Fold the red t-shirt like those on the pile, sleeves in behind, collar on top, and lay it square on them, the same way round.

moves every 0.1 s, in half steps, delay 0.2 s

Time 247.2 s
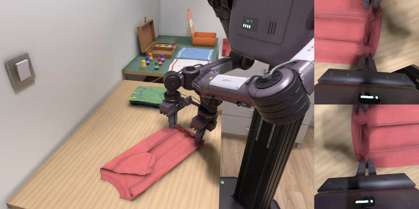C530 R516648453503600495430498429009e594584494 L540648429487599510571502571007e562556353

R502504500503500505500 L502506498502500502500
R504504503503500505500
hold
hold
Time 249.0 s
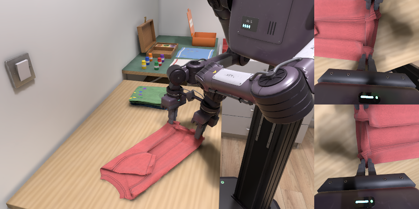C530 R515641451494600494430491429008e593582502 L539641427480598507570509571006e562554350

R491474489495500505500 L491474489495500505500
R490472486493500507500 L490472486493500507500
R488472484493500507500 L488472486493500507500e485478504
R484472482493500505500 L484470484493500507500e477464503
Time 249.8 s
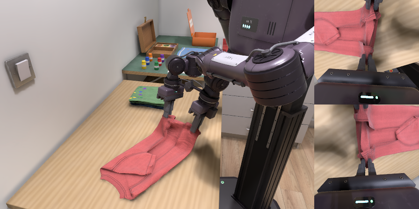C530 R509629445485598485431479431008e593583500 L533629421472596499569521570006e557544351

R477466475493500505500 L479468475495500505500e486442498
R475466474495500505500 L476468472495500505500e488438496
R476468472495500505500 L476468472495500505500e492442497
R476468472495500505500 L476466472495500505500e499454492
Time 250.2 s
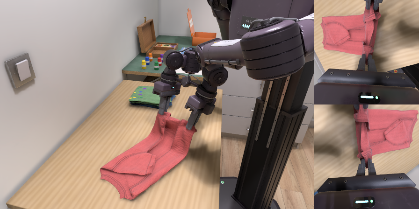C530 R504622440481596481432473432008e588585499 L528622416468595495568527569006e553532351

R476466470495500503500e449518489 L474466470495500503500
R474464468497500504500e439518488 L474464470495500503500
R470462468e442514482 L472462468
R470466470498500502500e447512475 L472466468498500502500
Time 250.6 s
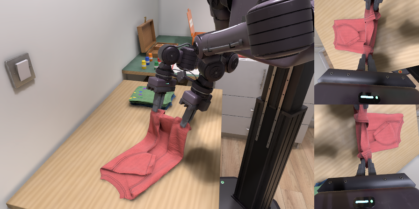C530 R497615434478595478433469433008e579589498 L522615410465593492567531568006e552521349

R472472468 L470472468
R472482468500500500500 L470484468
R470494468502500498500 L470496468502500498500
R470508468507500493500 L470508466507500495500
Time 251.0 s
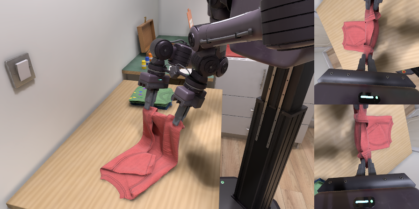C530 R490608427477595477433468433008e566591493 L514608403464593491566533567006e555516344

R470518468509500491500 L472518468511500491500
R472524466509500491500 L472526468512500489500
R474528468512500489500 L472528468512500489500
R474526472512500489500 L472526470511500491500
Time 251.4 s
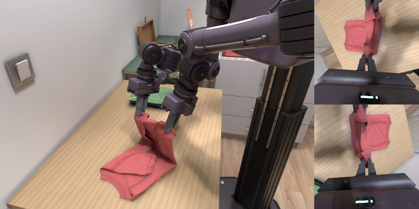C530 R483611420482597482432475431008e555592485 L507611395469595496568525569006e559517338

R474524472509500491500 L474526472509500491500
R476524472509500491500 L476524472509500491500
R476526472509500491500 L478524473509500491500
R475526474509500491500 L477526475509500491500
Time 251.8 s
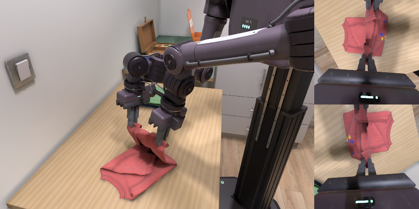C530 R476617413491599491430487430008e546590476 L501618389477597504570514570006e562521335

R477524477509500491500 L477526477509500491500
R479524477507500491500 L479524477509500491500
R481524479507500491500 L481524479509500491500
R482522481509500491500 L484524482509500491500
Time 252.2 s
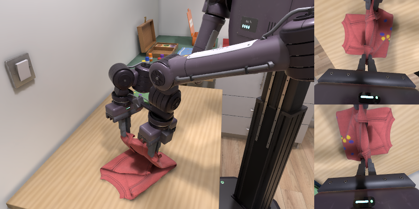C530 R471623408497600498430496429008e538587467 L496623383483598510570505571006e562525335

R484522484509500493500 L484522482509500491500
R486522484509500493500 L484522482509498491500
R486522484509500491500 L488522486509500491500
R488520486509500491500 L490520486509500491500
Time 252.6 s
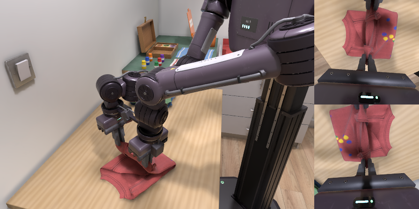C530 R466629403505600505430508429008e532583459 L490629378491598518570493571006e560528339

R489518488507500493500 L491520489509500491500
R493516493505500495500 L493518491507500493500
R495516495505500497500 L497516494
R497516495 L499516496502500498500
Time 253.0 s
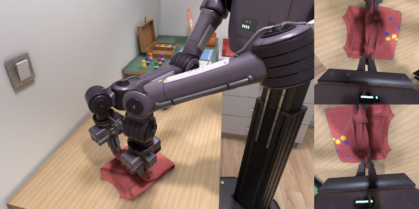C530 R463634399512599512431517430008e526576452 L487635375498597525569483570006e556532345

R497514495 L497514495
R497512495500500500500 L499514494500500498500
R499512496502500498500 L501512496
R500512498 L500510498502500498500
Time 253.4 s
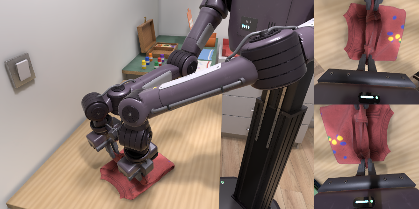C530 R462638398513598513431519430008e524573449 L486638374499596527569481570006e554535350

R500510500 L500510498
R502508500500500500500 L502508500
R502506500 L506508501
hold
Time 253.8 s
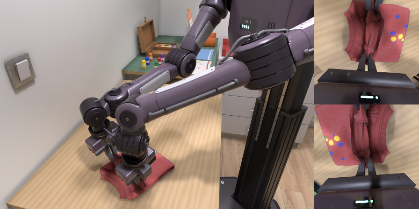C530 R461641397515598515431521431008e522570446 L485641373501596528569479570006e552538355

R504500503
hold
hold
hold
hold
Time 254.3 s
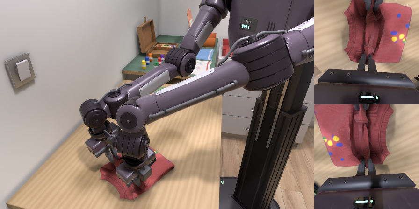C530 R461642397515598515431521431008e522570446 L485642373500596528569480570006e552539356

hold
R503496505 L508498501
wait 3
R502498502502500500518 L508498501500500498519
hold
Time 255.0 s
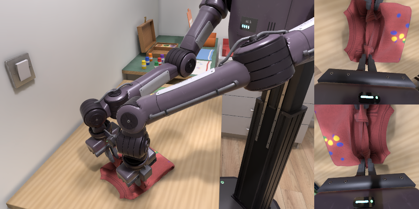C530 R461642397515598515431521431008e522570446 L485642373500596528569480570006e552539356

R504496501500500500500
hold
R504498503
hold
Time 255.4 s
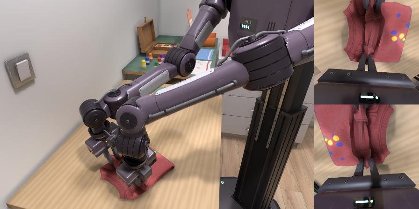C530 R461642397515598515431521431024e522570446 L485642373501596528569479570014e552539356

hold
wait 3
R504496503500500500504 L504496501500500502504
R502490500 L502490500
R500484500500500500510 L502482500500500500510
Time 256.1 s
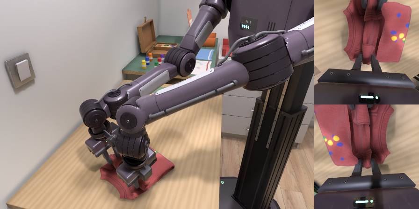C530 R461642397515598515431521431026e522570446 L485642373501596528569479569025e552539356

R500478500 L504476501
R504474503498500500506 L504472501500500502511
R504468503495500503500 L504468501497500504500
R504462503495500505505 L506462503495500505504
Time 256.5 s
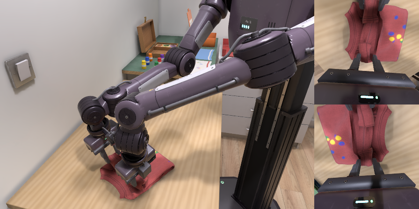C530 R461639397515598515431521431040e521569446 L485639373501596528569479569040e552537354

R503460505493500507500 L508460503493500507500
R505460507491500509503 L507458505491500509504
R513464512490500511500 L513464512488500511500
R518468517488500513500 L518468517488500511500
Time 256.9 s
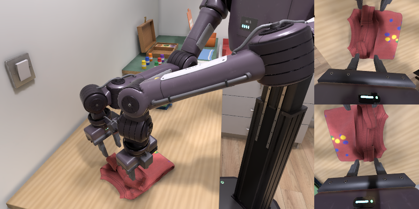C530 R461632397511599511431516430045e524574450 L485632373497597525570485570044e555532346

R521472521488502511500 L522472519488500511500e515478476
R521478521491500509500 L521476521490500511500
R514488514495500505500 L514486514
R505496505498500502503 L505494505500500502503
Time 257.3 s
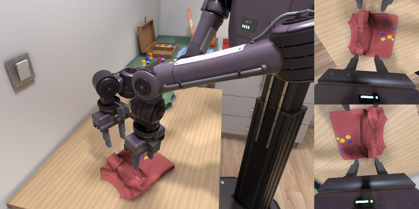C530 R465624401502600501429502429048e531581458 L489624377488598515570498571048e560526338

L502500500500500500500
hold
hold
hold
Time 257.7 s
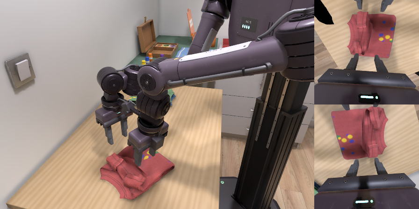C530 R466623402500600500429500429048e533583460 L490623378486598514570500571048e561525337

hold
hold
hold
hold
R502498500
